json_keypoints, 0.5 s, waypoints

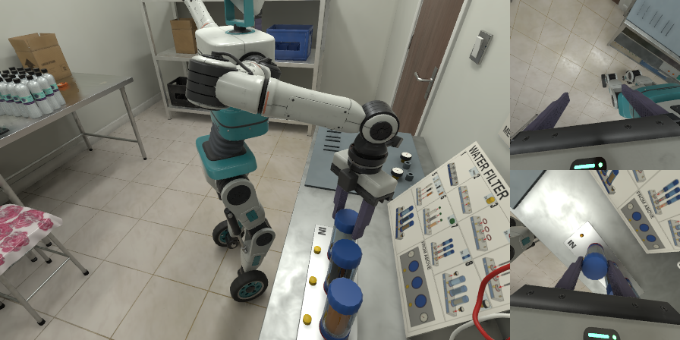R 104 -624 159, -2 1 -100, 7 -100 -1, 57. L 222 298 377, 0 0 -100, 0 -100 0, 128. Base. Camera -235 -951 633, 27 76 -59, 93 -36 -3
{"right": {"points": [106.6, -625.4, 278.7, 101.5, -585.8, 159.1, 106.7, -663.0, 158.3]}, "left": {"points": [222.2, 298.1, 496.9, 222.4, 224.1, 376.9, 222.3, 372.1, 376.8]}, "base": [0.0, 0.0, 0.000]}

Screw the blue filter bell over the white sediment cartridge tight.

{"right": {"points": [108.6, -625.0, 278.5, 136.0, -608.0, 158.0, 78.1, -642.8, 158.9]}, "left": {"points": [222.7, 297.9, 496.6, 222.8, 223.9, 376.6, 222.7, 371.9, 376.6]}}
